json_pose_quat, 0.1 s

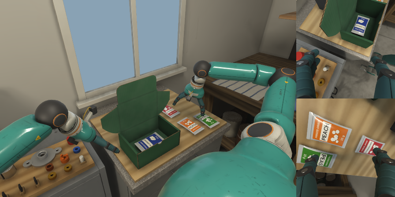R 480 -349 963, 23 -1 -97, 86 46 20, 126, tips 0 -75 145, 12 74 147, -12 74 147. L 429 127 1042, 25 -47 -85, -92 -39 -5, 126, tips 0 73 145, 12 -71 147, -12 -71 147. Base. Camera -66 238 1504, 72 -46 -53, -55 -83 -3
{"right": {"position": [0.480, -0.349, 0.963], "rotation": [0.104, 0.514, 0.849, 0.056], "gripper": 0.126, "thumb": [0.000, -0.075, 0.145], "index": [0.012, 0.074, 0.147], "middle": [-0.012, 0.074, 0.147]}, "left": {"position": [0.429, 0.127, 1.042], "rotation": [0.131, 0.797, -0.536, 0.244], "gripper": 0.126, "thumb": [0.000, 0.073, 0.145], "index": [0.012, -0.071, 0.147], "middle": [-0.012, -0.071, 0.147]}, "base": [0.000, 0.000, 0.000]}

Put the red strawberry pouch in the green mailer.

{"right": {"position": [0.539, -0.350, 0.945], "rotation": [0.055, 0.591, 0.804, 0.045], "thumb": [0.000, -0.075, 0.146]}, "left": {"position": [0.430, 0.128, 1.042], "thumb": [0.000, 0.073, 0.146]}}
